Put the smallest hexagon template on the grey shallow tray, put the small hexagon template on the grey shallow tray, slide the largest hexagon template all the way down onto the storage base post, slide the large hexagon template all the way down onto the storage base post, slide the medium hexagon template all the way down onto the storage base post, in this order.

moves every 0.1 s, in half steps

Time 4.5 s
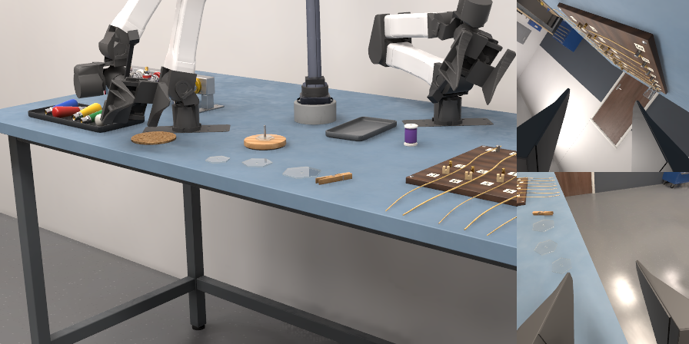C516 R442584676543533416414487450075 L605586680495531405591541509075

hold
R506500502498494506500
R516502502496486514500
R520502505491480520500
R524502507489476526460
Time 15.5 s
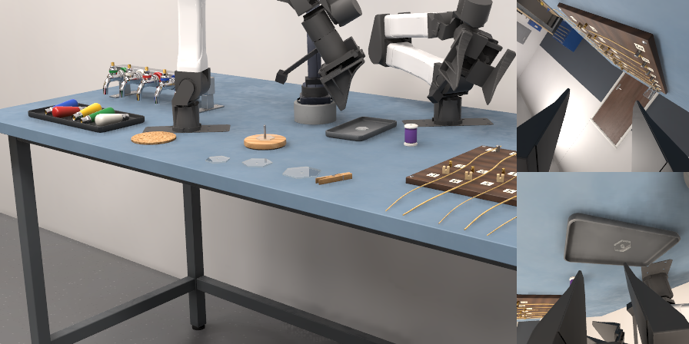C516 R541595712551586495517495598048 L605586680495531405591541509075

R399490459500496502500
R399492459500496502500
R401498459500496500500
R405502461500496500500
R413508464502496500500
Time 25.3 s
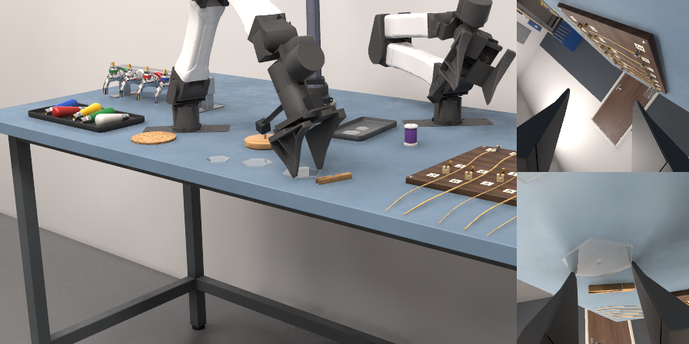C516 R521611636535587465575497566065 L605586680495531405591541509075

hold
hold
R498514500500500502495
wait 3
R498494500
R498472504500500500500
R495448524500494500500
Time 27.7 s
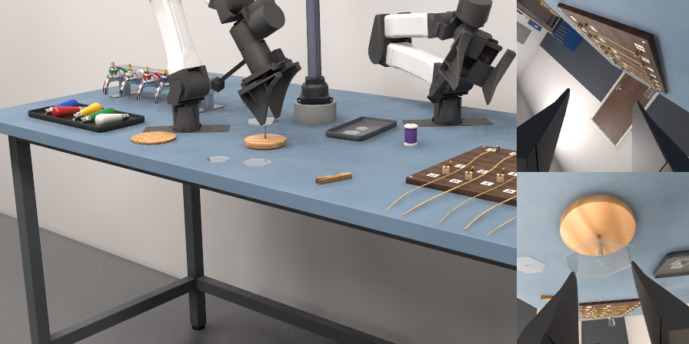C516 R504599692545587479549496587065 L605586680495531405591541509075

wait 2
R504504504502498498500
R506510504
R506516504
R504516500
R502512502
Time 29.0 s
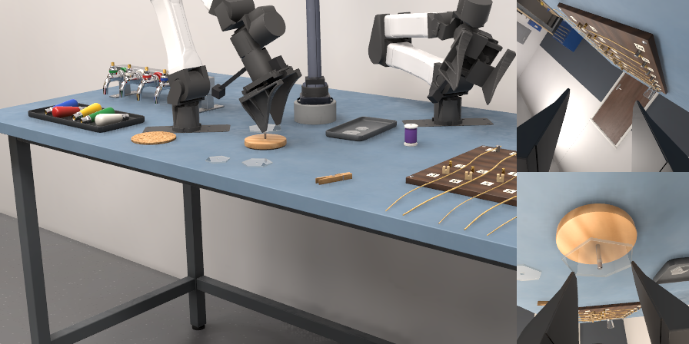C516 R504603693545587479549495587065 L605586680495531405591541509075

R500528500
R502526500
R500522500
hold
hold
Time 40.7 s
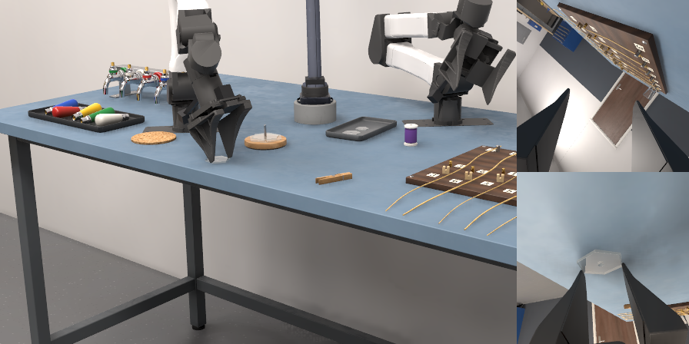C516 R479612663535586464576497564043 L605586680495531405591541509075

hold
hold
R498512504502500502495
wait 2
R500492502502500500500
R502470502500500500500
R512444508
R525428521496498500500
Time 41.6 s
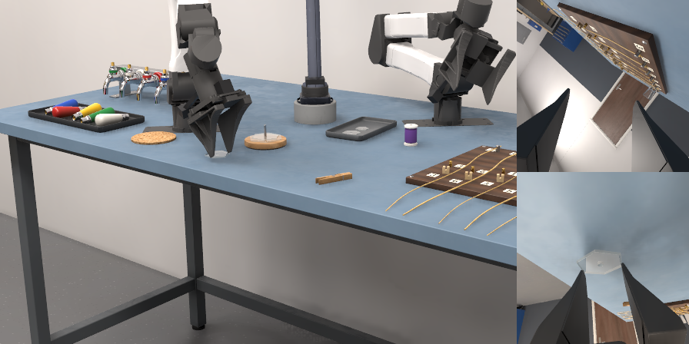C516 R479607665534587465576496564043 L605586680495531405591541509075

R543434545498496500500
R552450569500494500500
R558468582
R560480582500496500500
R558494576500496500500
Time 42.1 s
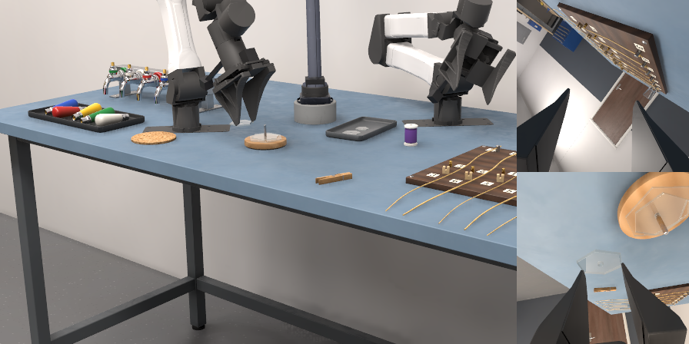C516 R492596680537586465573496568043 L605586680495531405591541509075

R554500565500496500500
R543508551500496502500
R533512539
R519518525500498502500
R510518514500498500500
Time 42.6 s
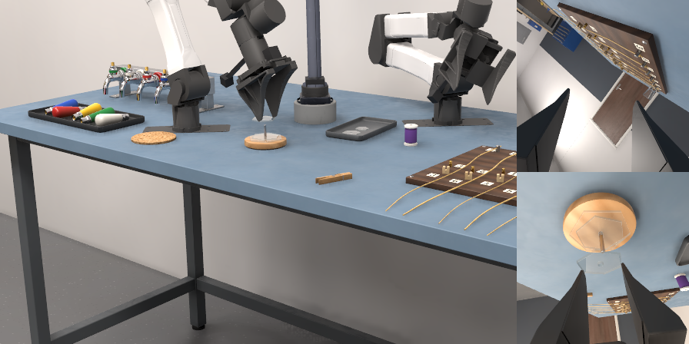C516 R502598692537587467571496570043 L605586680495531405591541509075

hold
hold
R500502498500500502500
hold
hold
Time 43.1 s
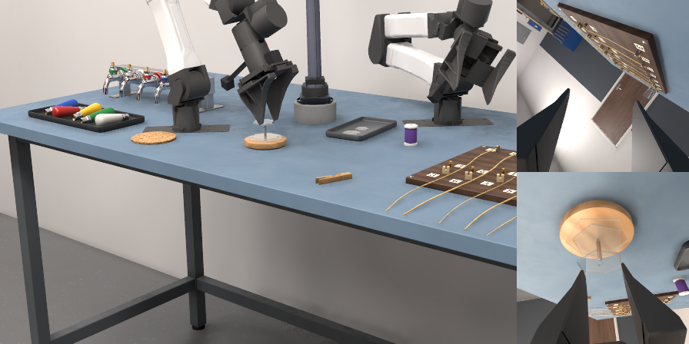C516 R503599692537587468571496571043 L605586680495531405591541509075

R502504498
R500508496
R500512498
R500516500500500502500
hold
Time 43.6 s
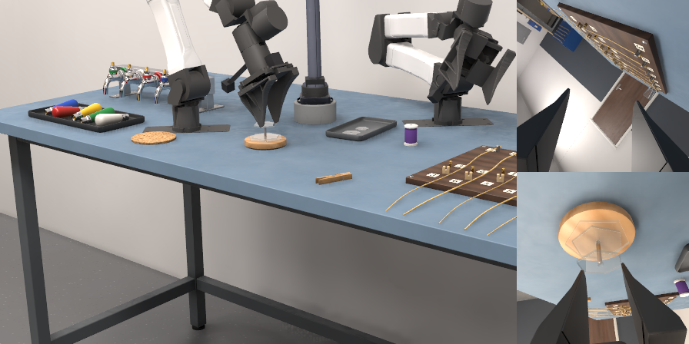C516 R503601692537587467571496571043 L605586680495531405591541509075

hold
hold
R498510498
R498518498
R500524500
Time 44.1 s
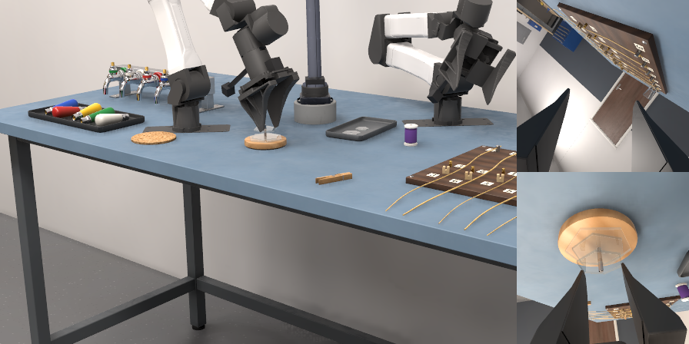C516 R503604692537587468571496571043 L605586680495531405591541509075

R500524500500500500500
R500520498
R500518500
hold
hold
R500504500500500500510
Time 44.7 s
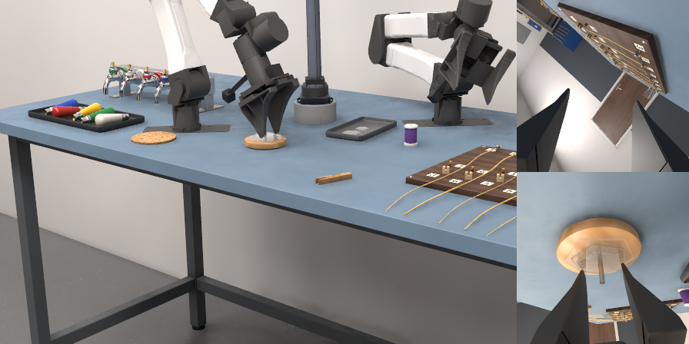C516 R503606692537587468571496570043 L605586680495531405591541509075

R500498498
hold
hold
R502498498
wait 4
R502482498
R500464498500500498522
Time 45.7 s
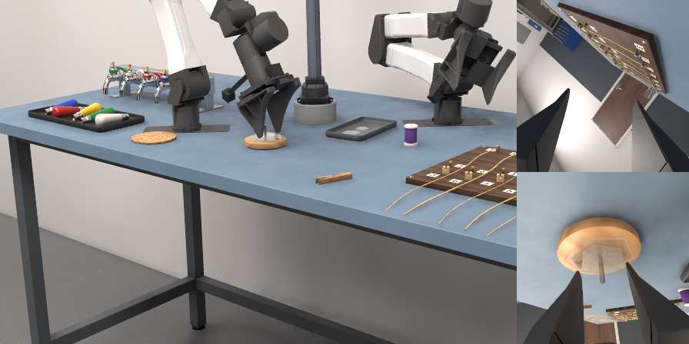C516 R503605692537587468571496570053 L605586680495531405591541509075

R496438500
R488418506
R482408516
R473412523
R473430525
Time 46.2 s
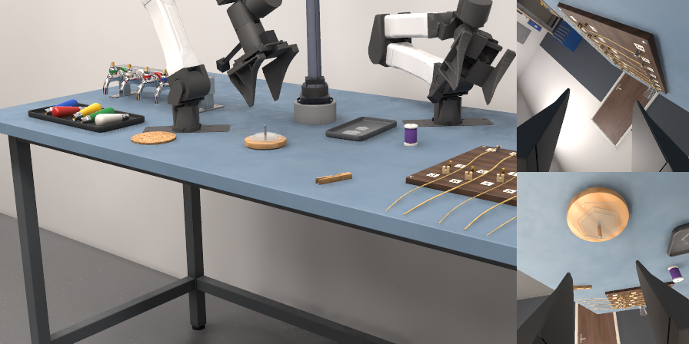C516 R499587694538587467571496570075 L605586680495531405591541509075

R477450521
R488472514
hold
hold
hold
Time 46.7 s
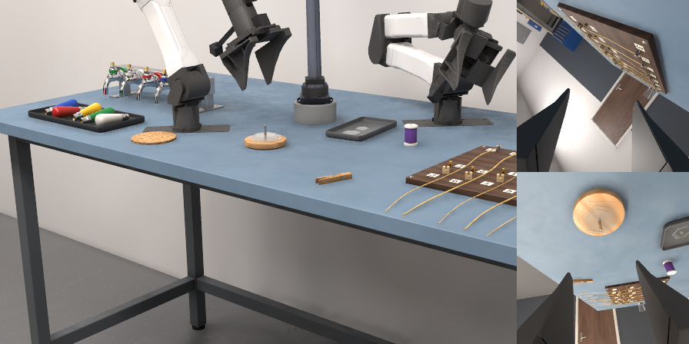C516 R497581697537587468571496570075 L605586680495531405591541509075

hold
hold
hold
hold
hold
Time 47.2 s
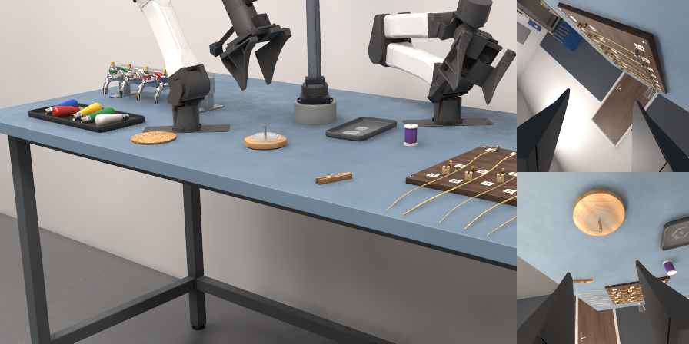C516 R497581697537587468571496570075 L605586680495531405591541509075

done
